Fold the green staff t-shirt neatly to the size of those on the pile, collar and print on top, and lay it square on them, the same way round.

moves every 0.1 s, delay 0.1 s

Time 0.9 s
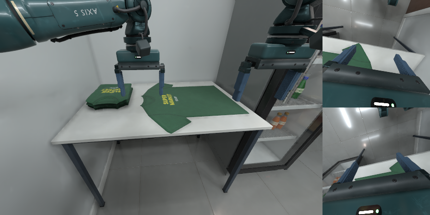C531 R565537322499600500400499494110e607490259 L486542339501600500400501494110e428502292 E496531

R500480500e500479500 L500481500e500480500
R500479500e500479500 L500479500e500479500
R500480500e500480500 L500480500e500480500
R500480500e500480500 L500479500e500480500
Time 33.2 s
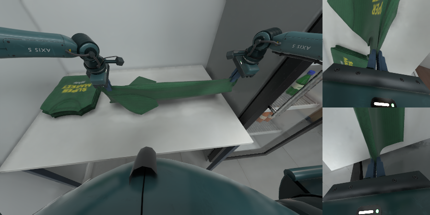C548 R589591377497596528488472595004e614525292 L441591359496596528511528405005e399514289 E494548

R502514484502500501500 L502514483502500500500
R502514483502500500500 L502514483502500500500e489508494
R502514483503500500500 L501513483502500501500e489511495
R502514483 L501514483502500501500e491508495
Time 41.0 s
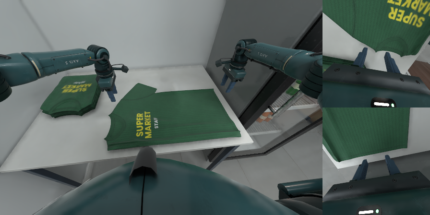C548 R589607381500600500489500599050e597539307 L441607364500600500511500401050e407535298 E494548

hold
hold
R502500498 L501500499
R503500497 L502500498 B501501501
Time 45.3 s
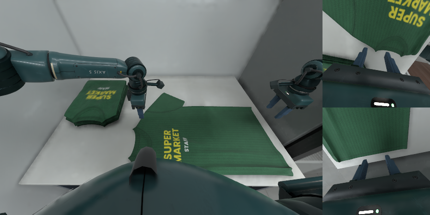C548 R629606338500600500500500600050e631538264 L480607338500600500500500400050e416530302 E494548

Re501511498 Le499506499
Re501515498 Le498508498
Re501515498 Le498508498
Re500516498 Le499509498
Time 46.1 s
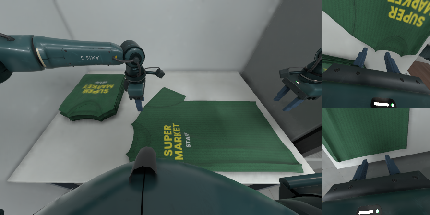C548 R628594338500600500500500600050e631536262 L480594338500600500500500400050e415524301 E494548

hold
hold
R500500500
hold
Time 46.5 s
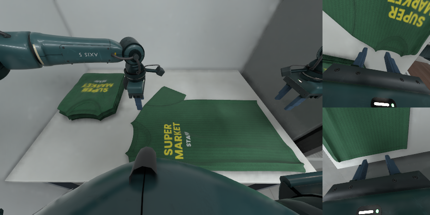C548 R628592338500600500500500600050e631536262 L480592338500600500500500400050e415523300 E494548

hold
E497500
E480500
E456500
E438500
E440500
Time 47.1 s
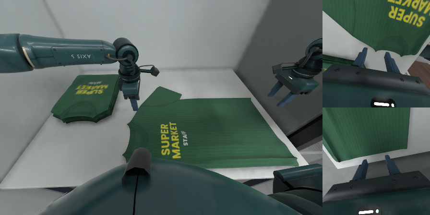C548 R621593347500600500493500600050e629536272 L472593336500600500507500400050e410523294 E490548

hold
hold
hold
hold
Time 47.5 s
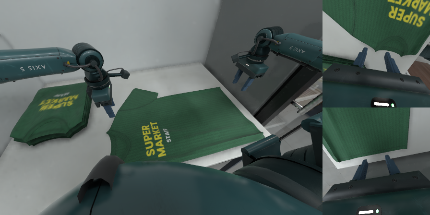C548 R595593368500600500473500596050e618536297 L451593328500600500527500404050e399523275 E478548

hold
hold
hold
R500511504 L499512505
R499523508 L498523511
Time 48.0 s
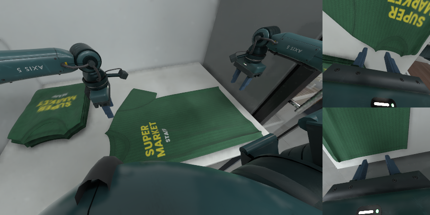C548 R594593369500600500472500596050e617536297 L451593328500600501528500404050e399523274 E478548

R499528510 L498528513500501500500
R499526509500501500500 L498526512
R499524507 L499524511
R499522507 L499523510
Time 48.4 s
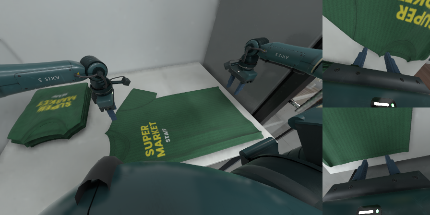C548 R593604373500600500473500596050e615537301 L450604333500600500527500404050e402529277 E478548

R500521507 L498522509500501500500
R500520506 L499520508
R499519505500501500500 L499518507
R499517504 L499517506
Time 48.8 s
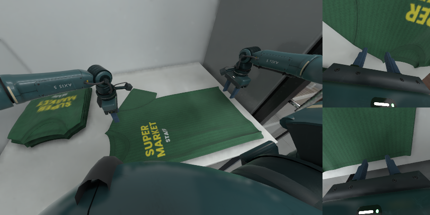C548 R593613376500600500473500596050e612539305 L450613337500600500526500404050e405535280 E478548

R500515503 L499515503
R500514501 L500513502500501500500
R500512501 L500512501
R500511500 L500512500
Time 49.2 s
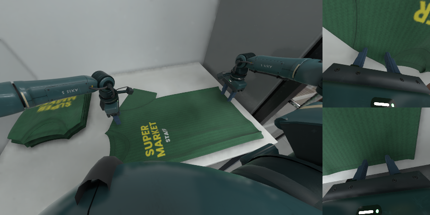C548 R593620377500600500474500597050e610541307 L449620338500600500526500403050e407539281 E478548

R500510500 L500511500
R500509500 L500509500
R500508500 L500507500
R500506500 L500506500
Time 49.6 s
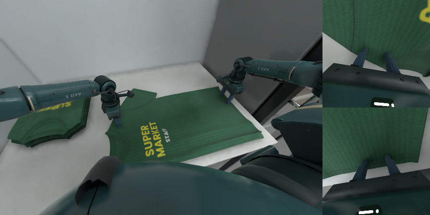C548 R593624377500600500474500597050e609542308 L449624338500600500526500403050e407542281 E478548

R500504500 L500504500
hold
hold
R500504500500500500490 L500503500500500500490
R500504500500500500490 L500503500500500500490
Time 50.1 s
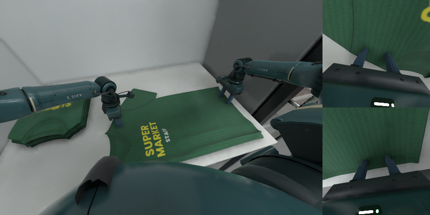C548 R593625377500600500474500597050e609542309 L449625339500600500526500403050e408543281 E478548

R500504500500500500490 L500503500500500500490
R500504500499500500494
hold
hold
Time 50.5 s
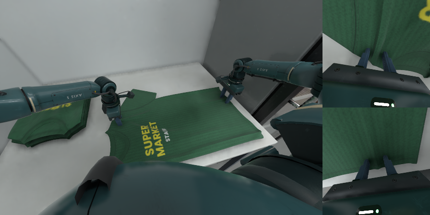C548 R593625377500600500474500597037e609542309 L449625339500600501526500403036e408543281 E478548

R501504499500500500490 L500503500499500500490
hold
R501504500500500500497
L500503500
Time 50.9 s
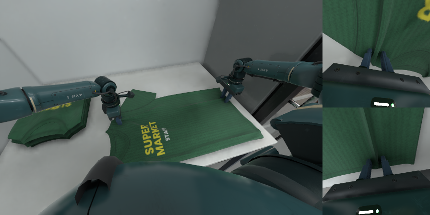C548 R593624377500600500474499597026e609542309 L449625339500600500526500403027e408543281 E478548

R501504500499500500490 L500503500500500500490
R501504500499500499490 L500503500500500500490
R501504499500500499495 L499503500500500500495
hold
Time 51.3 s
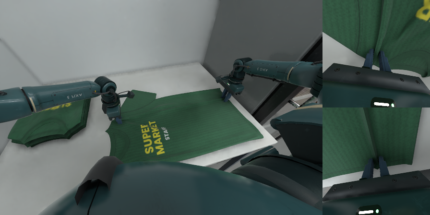C548 R593624377500600500474500597014e608543309 L449625339500600500526500403014e408543281 E478548

hold
R501504500499500500500
R501504499499500500493 L500503500499500501493
R501504499499500500493 L500503500499500501493
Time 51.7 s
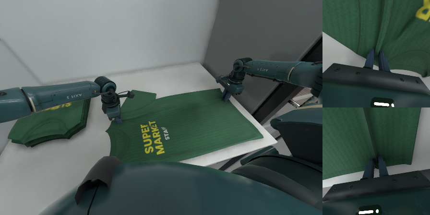C548 R593624377500600500474500597010e609543309 L449625339500600500525500403010e408543281 E478548

L500503500500500500500
hold
hold
R501504500500500499490
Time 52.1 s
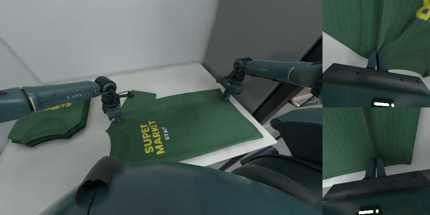C548 R593624377499600500474500597006e609543309 L449625339500600501525500403006e408543281 E478548

hold
hold
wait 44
R501501499 L500500499
R502498499 L500497499
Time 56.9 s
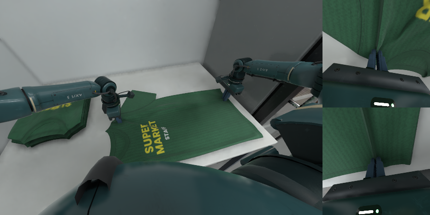C548 R593624377500600500474500597004e609543309 L449625339500600500525500403005e408543281 E478548

R502493498 L499492498
R502487497 L499487497
R503482497 L500482496
R503480496 L500480495500499500495
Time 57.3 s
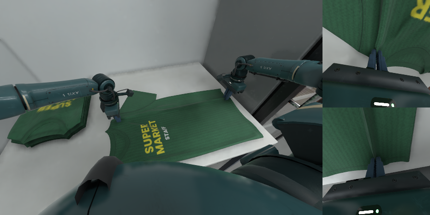C548 R594620376500600500474500597004e610541307 L449621337500600500525500403005e406541280 E478548

R503479495 L500478494
R502478494 L501478493
R503476493 L502476493
R503474491 L503474491
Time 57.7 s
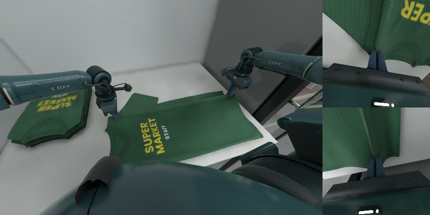C548 R595611374500600500474500597004e613539303 L450611335500600501526501403004e403535279 E478548

R503473490 L503473490e495481495
R503473489 L503473489
R503473488 L503473488
R503475488 L503475488
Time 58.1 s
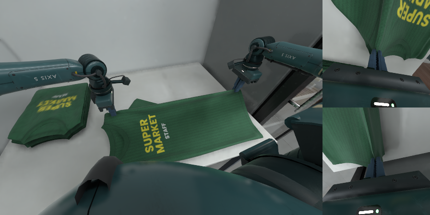C548 R596600369500600500474500597004e617537298 L451600330500600501526501403004e401528276 E478548

R504476488 L503476488
R504477487 L504477487
R504479486 L504479486
R504480485 L504479485
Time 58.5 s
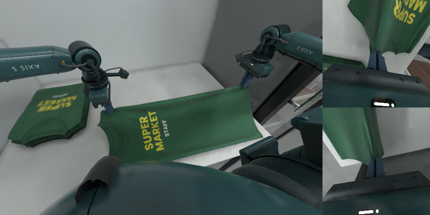C548 R597589364500600500474500597004e620537293 L452589325500600501526501403004e398522273 E478548

R504480485 L504480485
R505481485 L504481484
R505482484 L505483483
R505483483 L505483483
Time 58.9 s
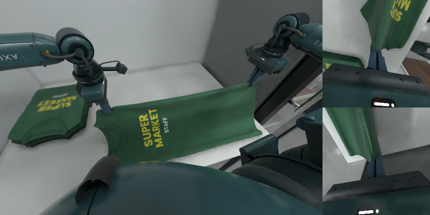C548 R599581357500600500474500597004e623537287 L454581318500600501526500404004e396517270 E478548

R505484482 L505484482
R505484481 L505484482
R506485480e505507486 L505485480e498487492
R506486480 L505485479
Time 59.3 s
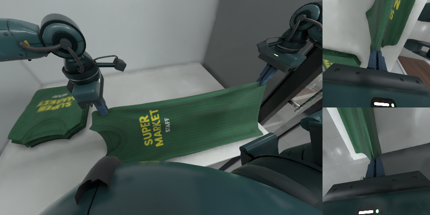C548 R602573349500600500474500597004e625537281 L457573310500600500526500403004e395513267 E478548

R506487479 L506487479
R506488478 L506488479
R506489479 L506489479
R506491480e504501483 L506491479
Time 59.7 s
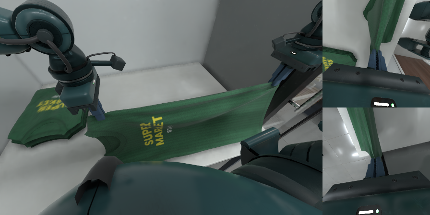C548 R604568340500600500474500597004e627540274 L459568301500600500526500403004e394508264 E478548

R506491479e504496482 L506492479
R506492479e503497482 L506492479
R506493479e503496481 L505493479
R506494480e503495478 L506493480
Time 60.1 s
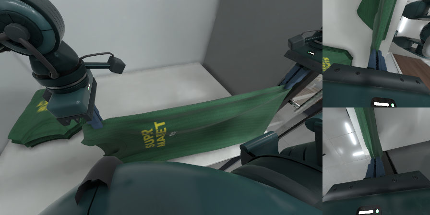C548 R607564331500600500474500597004e628540267 L462564292500600500526500403004e393506261 E478548

R505495481e503493478 L505495482
R504496484e502493483 L504497484
R504498488e499493485 L503498488
R503499492e500496488 L503499492
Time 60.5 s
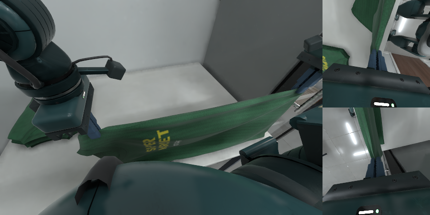C548 R609562323500600500474500597003e629537258 L464562284500600500526500403004e392503259 E478548

R502499496e500497494 L502499496
R500499499
hold
hold
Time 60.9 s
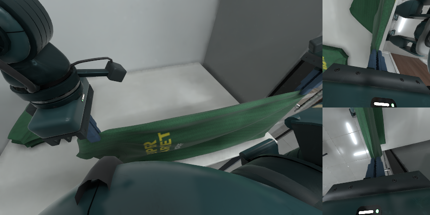C548 R609562322500600500474500597003e629536255 L464562283500600500526500403004e393502258 E478548

hold
hold
hold
hold
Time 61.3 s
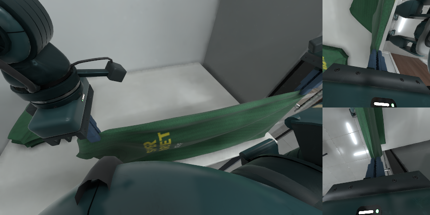C548 R609562322500600500474500597003e629536255 L464562283500600500526500403004e393502259 E478548

hold
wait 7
L500500499
R501500498 L500500497499500500500
R501500497e500496493 L501500495498500500500
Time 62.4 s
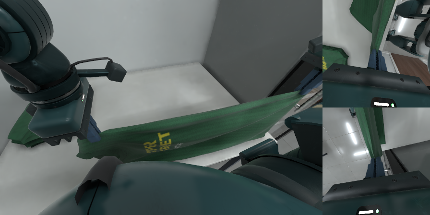C548 R609562322500600500474500597003e629536255 L464562283500600500526500403004e393502259 E478548

R501501496e500494491 L502500492496500499500
R501501495e499492493 L503500489495500499500
R501501495e499493493 L503500489494500498500
R502502496e499494493 L503500490493501498500
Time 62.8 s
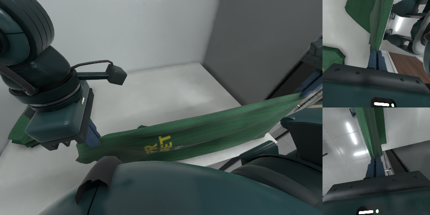C548 R610562320500600500474500597003e629534252 L465562280501600495526495404004e393503259 E478548

R501503497e499493493 L502500493493500498500
R501503499e499493495 L501501495493500498500
R501504499e499494496 L501501496493500498500
R500505500499500500500e499493499 L500502499494500498500
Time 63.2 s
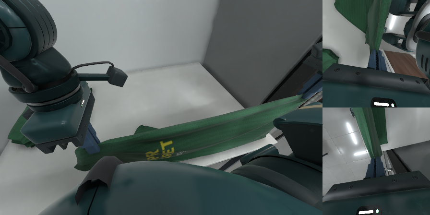C548 R610563319500600500474500597003e629531249 L466562276504599485525484405004e392505260 E478548

R499507502497500499500e500493503 L499506503495500499500
R498509505496500499500e500492509 L498510507496500499500
R498512508496500499500e499488512 L497513511496500499500
R498513509496500499500e499489513 L496515512497500499500
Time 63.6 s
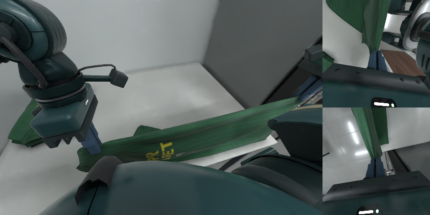C548 R610567320501600496474504597003e628528251 L466565277506597477525476406004e392508262 E478548

R498513509496500498500e499493516 L496515512497500499500
R498513509496500498500e500499516 L497514512497500500500
R498513509496500499500 L497514512497500500500
R498513509496500499500 L497514512498500499500
